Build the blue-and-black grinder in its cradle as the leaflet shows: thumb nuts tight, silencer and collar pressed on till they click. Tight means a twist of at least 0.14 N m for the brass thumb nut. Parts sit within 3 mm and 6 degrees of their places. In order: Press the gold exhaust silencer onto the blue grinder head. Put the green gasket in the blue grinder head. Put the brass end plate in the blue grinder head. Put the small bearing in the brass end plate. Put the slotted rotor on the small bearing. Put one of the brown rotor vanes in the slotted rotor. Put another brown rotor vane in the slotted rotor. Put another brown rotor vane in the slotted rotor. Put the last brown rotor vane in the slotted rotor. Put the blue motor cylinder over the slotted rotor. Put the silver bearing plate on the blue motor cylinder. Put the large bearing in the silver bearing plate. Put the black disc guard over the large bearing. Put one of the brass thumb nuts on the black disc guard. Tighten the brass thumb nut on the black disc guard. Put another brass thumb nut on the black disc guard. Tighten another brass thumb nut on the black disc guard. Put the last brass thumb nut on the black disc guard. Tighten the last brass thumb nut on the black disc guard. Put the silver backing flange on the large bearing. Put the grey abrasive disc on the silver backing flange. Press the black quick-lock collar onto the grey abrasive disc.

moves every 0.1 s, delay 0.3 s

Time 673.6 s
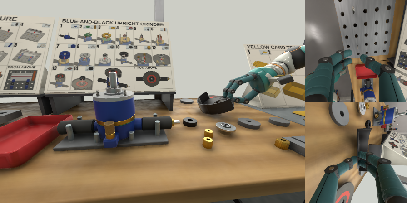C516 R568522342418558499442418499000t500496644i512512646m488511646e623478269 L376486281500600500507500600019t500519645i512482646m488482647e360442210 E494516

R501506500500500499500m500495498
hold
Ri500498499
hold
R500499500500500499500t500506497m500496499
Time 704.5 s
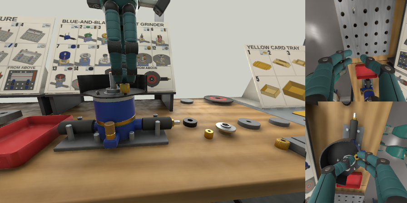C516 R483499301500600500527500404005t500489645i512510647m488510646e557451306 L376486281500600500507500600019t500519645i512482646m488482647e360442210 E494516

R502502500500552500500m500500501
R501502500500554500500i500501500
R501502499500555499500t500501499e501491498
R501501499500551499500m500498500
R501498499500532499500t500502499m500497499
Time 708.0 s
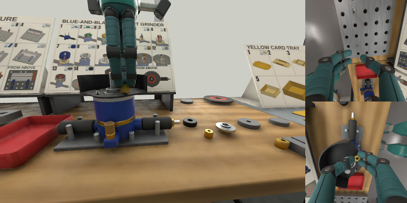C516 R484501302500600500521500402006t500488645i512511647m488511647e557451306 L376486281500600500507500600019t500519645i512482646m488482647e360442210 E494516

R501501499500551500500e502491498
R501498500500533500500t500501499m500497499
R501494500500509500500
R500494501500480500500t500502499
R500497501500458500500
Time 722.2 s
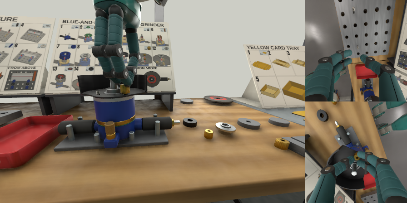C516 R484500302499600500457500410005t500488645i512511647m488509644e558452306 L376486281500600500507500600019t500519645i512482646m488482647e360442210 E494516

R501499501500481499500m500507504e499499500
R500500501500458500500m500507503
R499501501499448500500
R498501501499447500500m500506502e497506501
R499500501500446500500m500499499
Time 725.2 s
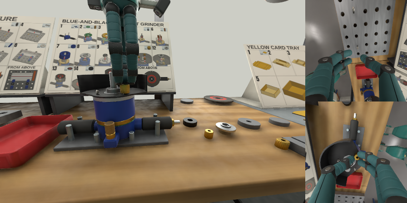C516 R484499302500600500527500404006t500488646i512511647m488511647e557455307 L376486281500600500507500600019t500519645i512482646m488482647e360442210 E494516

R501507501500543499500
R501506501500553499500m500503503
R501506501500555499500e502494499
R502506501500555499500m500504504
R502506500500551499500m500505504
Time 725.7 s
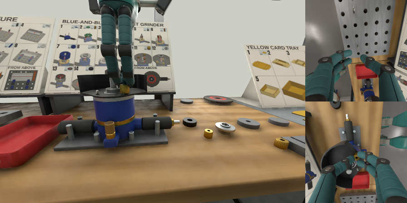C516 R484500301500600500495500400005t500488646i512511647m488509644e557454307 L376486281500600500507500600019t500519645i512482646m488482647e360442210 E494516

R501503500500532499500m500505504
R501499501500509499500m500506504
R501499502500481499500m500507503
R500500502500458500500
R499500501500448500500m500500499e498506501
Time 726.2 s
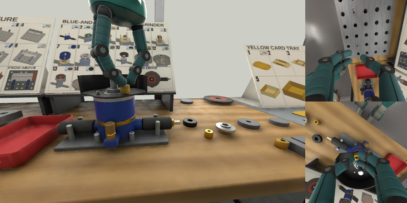C516 R484500301499600500422500437005t500488646i512511647m488508645e558451306 L376486281500600500507500600019t500519645i512482646m488482647e360442210 E494516

R499500501500446500500m500497498
R499500501500446500500
R499501501500450500500e498505501
R499504500500468500500
R500507500500492500500
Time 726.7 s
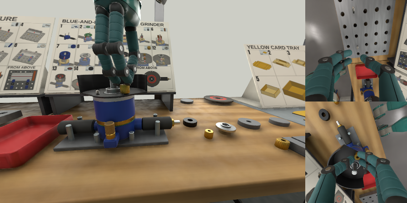C516 R484500302500600500479500402007t500488645i512511647m488513648e557454307 L376486281500600500507500600019t500519645i512482646m488482647e360442210 E494516

R501506500500521500500m500499500
R501503500500543500500
R501502500500553500500e503494499
R501502499500555499500
R501502499500555499500t500501500
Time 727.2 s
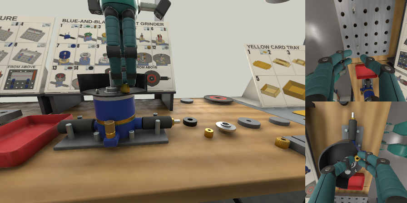C516 R484501302500600500513500401007t500488646i512511647m488512647e557455307 L376486281500600500507500600019t500519645i512482646m488482647e360442210 E494516

R501501499500551500500m500497500
R501497499500533500500i500500499m500497499
R501494500500509500500e502493499
R500495501500480500500e500495499
R499498501500458500500
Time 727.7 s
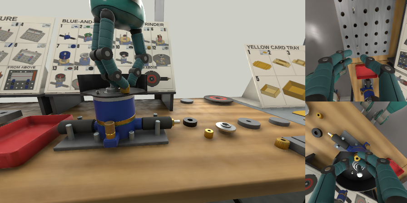C516 R484501301500600500426500433008t500487646i512511647m488513647e558453307 L376486281500600500507500600019t500519645i512482646m488482647e360442210 E494516

R499499501500448500500i500500501
R500501501500446500500m500501500
R499500501500446500500
R499501501500450500500e499505501
R499504500500468500500
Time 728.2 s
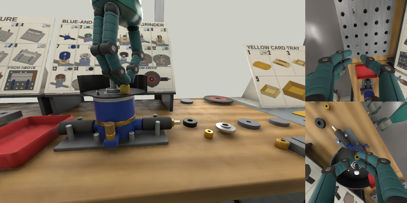C516 R484500302500600500450500413005t500488646i512511646m488510646e557453306 L376486281500600500507500600019t500519645i512482646m488482647e360442210 E494516

R500507500500492500500
R501507500500521500500
R501507500500543500500m500502502
R501506501500553499500m500503503
R501506501500556499500m500504504e502494499
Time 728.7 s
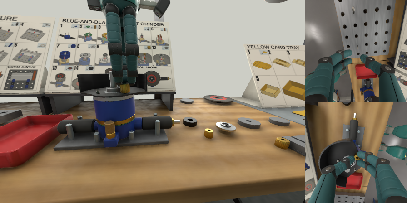C516 R484500302500600500526500404005t500488646i512511647m488509645e557455307 L376486281500600500507500600019t500519645i512482646m488482647e360442210 E494516

R501506500500556499500m500505504e503494499
R501505500500552499500e502494499
R501502501500533499500m500507505
R501499501500509499500
R500499501500480500500m500507504
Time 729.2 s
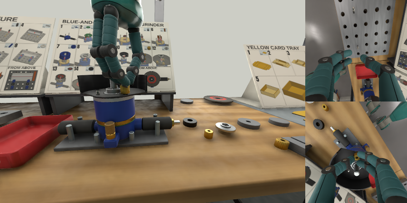C516 R484500301499600500439500421004t500488646i512511647m488508645e558453307 L376486281500600500507500600019t500519645i512482646m488482647e360442210 E494516

R499500501500458500500m500507503
R499500501500449500500m500502500
R499500501500446500500m500497498e499506501
R499500501500446500500
R499501501500450500500m500497498
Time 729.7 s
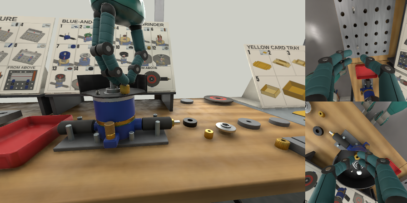C516 R484500301500600500435500424007t500488646i512511647m488513649e557453306 L376486281500600500507500600019t500519645i512482646m488482647e360442210 E494516

R499504501500468500500
R500508500500492500500
R501506500500521500500e503499500
R502503500500543500500e503494499
R501502499500553499500
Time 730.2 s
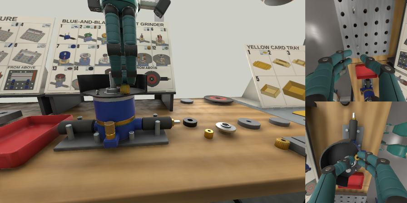C516 R483500302500600500526500403006t500488646i512511647m488512647e556457307 L376486281500600500507500600019t500519645i512482646m488482647e360442210 E494516

R501502499500555499500i500501500
R501503499500555500500m500498500
R501501499500551500500e503493499
R501498499500533500500
R501495500500509500500
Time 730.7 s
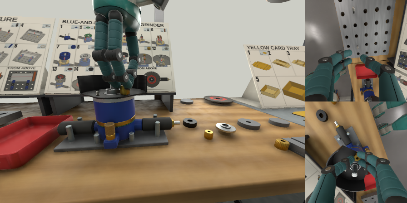C516 R484502302500600500456500410007t500488646i512510647m488512647e557455307 L376486281500600500507500600019t500519645i512482646m488482647e360442210 E494516

R500495501500480500500t500501499i500501500m500497499
R499497501500458500500
R499500501500448500500i500500501m500500499
R499500501500446500500t500499500i500499500e498505501
R499500501500446500500i500499500m500501500
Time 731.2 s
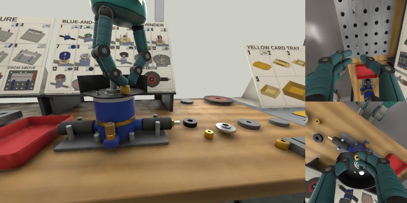C516 R484500301500600500428500431006t500488646i512511647m488511647e558453306 L376486281500600500507500600019t500519645i512482646m488482647e360442210 E494516

R499500501500450500500
R499500500500469500500
R500500500500489500500
R500500500500498500500
R500500500
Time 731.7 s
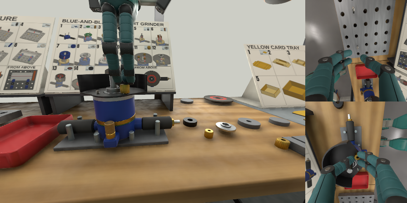C516 R484500302500600500517500401006t500488645i512511647m488511646e557456307 L376486281500600500507500600019t500519645i512482646m488482647e360442210 E494516

R500501500
R500504500
R500507500500504500500
R500508500500522500500e503500500
R501507501500543500500e502495499
R501506501500553499500m500503503
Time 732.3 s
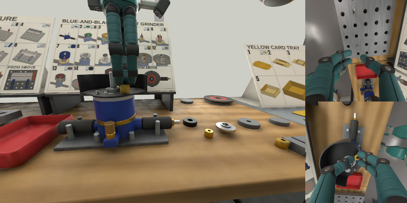C516 R484500302500600500527500404006t500488645i512511647m488511646e556457307 L376486281500600500507500600019t500519645i512482646m488482647e360442210 E494516

R501506500500555499500
R501506500500555499500m500504504
R502505501500551499500
R502502501500532499500m500506505
R501499501500509499500m500506505
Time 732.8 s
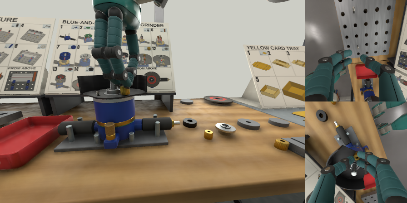C516 R484501301499600500456500410005t500488645i512511647m488508644e557455307 L376487281500600500507500600019t500519645i512482646m488482647e360442210 E494516

R500499502500481500500m500506504e500499500
R499500502500458500500m500506503
R499501501500448500500m500506502
R499501500500445500500m500505501
R499500501500445500500m500499498e499505501
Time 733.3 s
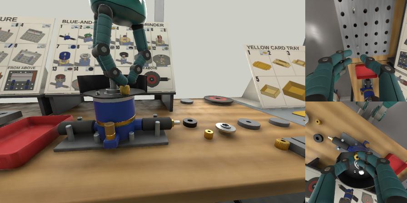C516 R484500301500600500423500437006t500488645i512511647m488509647e558453306 L376486281500600500507500600019t500519645i512482646m488482647e360442210 E494516

R499501501500450500500m500497498
R499504500500469500500m500497498
R500507500500493500500m500498499
R501506499500521500500
R501503500500543500500m500499499
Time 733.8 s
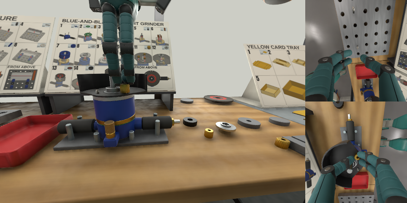C516 R484499302500600500517500402007t500488645i512511647m488513648e556456307 L376486281500600500507500600019t500519645i512482646m488482647e360442210 E494516

R501502500500552499500e502493499
R501502500500555499500t500501500m500498499
R501501499500555500500i500501500m500497499
R501501499500551500500
R501497500500532500500t500502500
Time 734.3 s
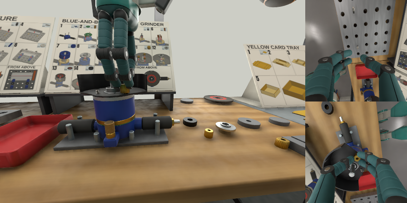C516 R484501302500600500475500403008t500487645i512510647m488513647e557456307 L376486281500600500507500600019t500519645i512482646m488482647e360442210 E494516

R500493500500508500500m500496499
R500494501500479500500e498495499
R499498501500457500500m500499500
R499500501500448500500t500499500m500501500
R499501501500446500500
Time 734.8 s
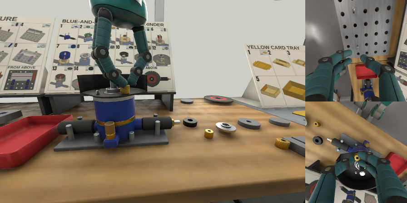C516 R484500301500600500420500440006t500488645i512511647m488511646e558454307 L376486281500600500507500600019t500519645i512482646m488482647e360442210 E494516

R499500501500446501500
R499501500500450500500
R499504500500469500500e500504501
R499507500500492500500e500500500
R501507500500521500500m500501501
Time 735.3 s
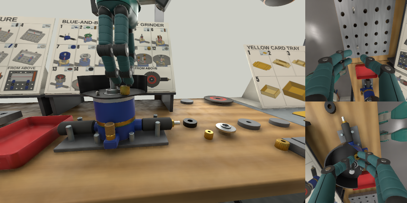C516 R484500302500600500499500400006t500488645i512511647m488511646e557457307 L376487281500600500507500600019t500519645i512482646m488482647e360442210 E494516

R501506501500543500500m500502502
R501506501500553499500m500503503
R501506500500555499500
R502506500500556499500m500504504e503496500
R502505500500552499500e501493499
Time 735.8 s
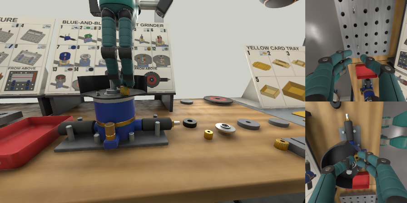C516 R484501302499600500496500400005t500488645i512511647m488509644e557457307 L376487281500600500507500600019t500519645i512482646m488482647e360442210 E494516

R502502501500533499500m500506505
R501499501500509499500
R500499502500481499500m500506503
R499500502500458500500
R499500501500449500500m500501499
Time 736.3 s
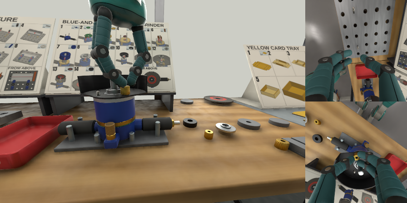C516 R484501301499600500421500439006t500488645i512511647m488509646e558454306 L376486281500600500507500600019t500519645i512482646m488482647e360442210 E494516

R500500500500447500500m500498498
R499500501500446500500m500497498e499504501
R499501501500449500500
R499504500500468500500
R499507500500493500500
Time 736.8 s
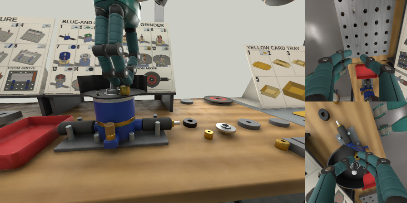C516 R484500302500600500478500402008t500488645i512511647m488513648e557457307 L376486281500600500507500600019t500519645i512482646m488482647e360442210 E494516

R501506500500521500500
R502503500500543500500m500499500
R502502500500552500500e503494499
R501502499500555499500t500501500
R501501499500555499500m500497499
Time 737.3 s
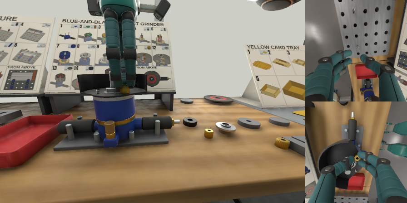C516 R484501302500600500513500401007t500487645i512511646m488512647e556458307 L376486281500600500507500600019t500519645i512482646m488482647e360442210 E494516

R501501499500550500500
R501497499500532500500i500499501m500496499
R500493500500508500500t500502499i500499500
R500494501500480500500i500499500m500495498e501497500
R500498501500457500500t500501500m500498499e499501500
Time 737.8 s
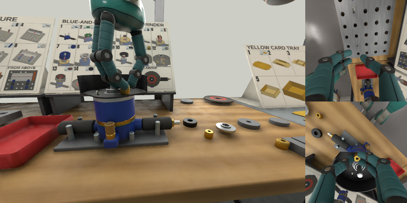C516 R484502301500600500431500427009t500487646i512511646m488513647e557456307 L376486281500600500507500600019t500519645i512482646m488482647e360442210 E494516

R499500502500447500500m500501500
R498500501500446501500
R499501500500446500500t500499500
R499500501500450500500e499491499
R499500501500469500500
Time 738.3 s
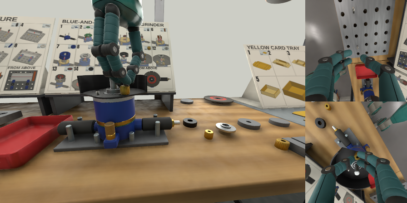C516 R484500302500600500460500408004t500488645i512511647m488509646e557456307 L376486281500600500507500600019t500519645i512482646m488482647e360442210 E494516

R500499500500489500500
hold
hold
hold
hold
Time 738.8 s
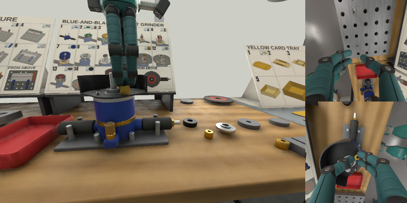C516 R484500302500600500527500404006t500488645i512511647m488511647e557455307 L376486281500600500507500600019t500519645i512482646m488482647e360442210 E494516

R500505500
R500508500500504500500
R501506500500522500500e503499500
R502503500500542500500e503493499
R502502500500552499500t500501500i500501500
R501502500500555499500
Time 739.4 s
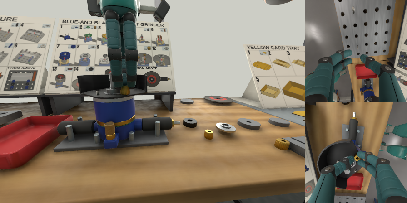C516 R483502302500600500520500402006t500487645i512510647m488511646e557456307 L376486281500600500507500600019t500519645i512482646m488482647e360442210 E494516

R501502499500555500500
R501501499500551500500m500498500e503493499
R501497499500532500500t500502500i500501501
R501494500500508499500m500497500
R500494501500480500500
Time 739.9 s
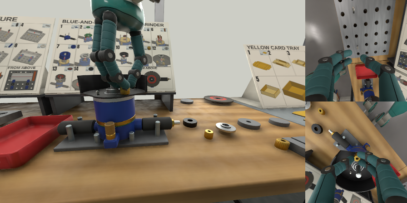C516 R484502301500600500431500427008t500487646i512510646m488512647e558453306 L376486281500600500507500600019t500519645i512482646m488482647e360442210 E494516

R499498501500458500500
R499500501500448500500t500499500m500500499
R499500501500446500500e499506501
R499500501500446500500m500501500
R499501501500450500500
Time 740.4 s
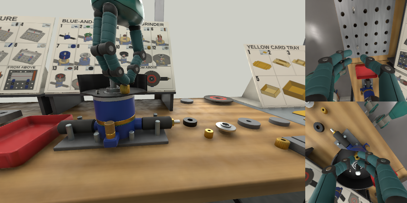C516 R484500302500600500451500413005t500489646i512512647m488510647e558452306 L376486281500600500507500600019t500519645i512482646m488482647e360442210 E494516

R499505500500469500500
R500508500500493500500
R501508500500521500500e504500500
R501507501500543500500e502494499
R501506501500553499500m500504503
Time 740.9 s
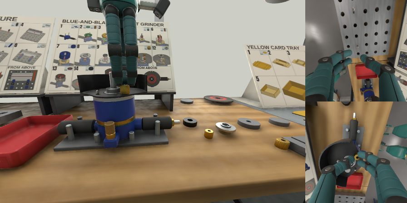C516 R484500302500600500526500403006t500488646i512511647m488509645e556455307 L376486281500600500507500600019t500519645i512482646m488482647e360442210 E494516

R502506501500555499500
R502506500500555499500m500505504
R502506500500552499500
R501502501500533499500m500506504
R501499501500509499500
